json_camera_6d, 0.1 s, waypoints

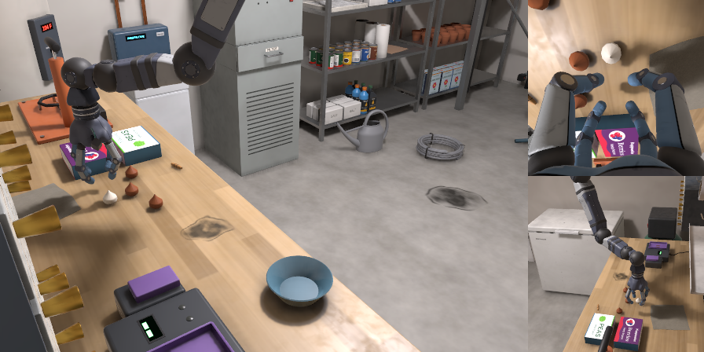R -413 -10 1142, 1 87 49, -95 -14 28, 53, tips 0 -35 147, 34 0 146, 0 34 146, -34 0 146. Base. Camera 616, -1 -87 -49
{"arm": {"position": [-0.413, -0.010, 1.142], "rotation": [-0.310, 0.469, -0.827, -0.951, -0.144, 0.275], "gripper": 0.053, "thumb": [0.000, -0.035, 0.147], "index": [0.034, 0.000, 0.146], "middle": [0.000, 0.034, 0.146], "ring": [-0.034, 0.000, 0.146]}, "base": [0.000, 0.000, 0.000]}

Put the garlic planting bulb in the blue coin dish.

{"arm": {"position": [-0.409, -0.006, 1.139], "rotation": [-0.311, 0.470, -0.826, -0.950, -0.144, 0.276], "gripper": 0.053, "thumb": [0.000, -0.035, 0.147], "index": [0.035, 0.000, 0.146], "middle": [0.000, 0.035, 0.146], "ring": [-0.035, 0.000, 0.146]}, "base": [0.000, 0.000, 0.000]}
